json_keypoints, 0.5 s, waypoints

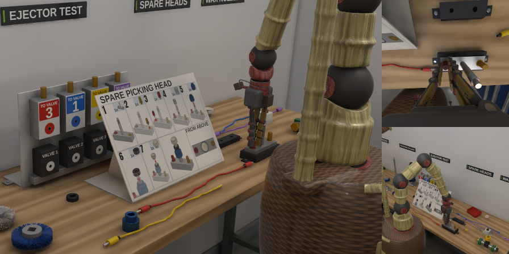R 417 -79 65, 1 0 -100, 25 -97 0, 13. Base. Camera -799 1128 692, 75 -58 -33, -60 -80 6
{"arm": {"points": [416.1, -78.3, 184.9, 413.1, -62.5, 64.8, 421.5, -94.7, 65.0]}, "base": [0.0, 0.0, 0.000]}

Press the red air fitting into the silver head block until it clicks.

{"arm": {"points": [415.3, -77.6, 176.6, 414.0, -68.2, 56.6, 419.0, -87.7, 56.7]}}
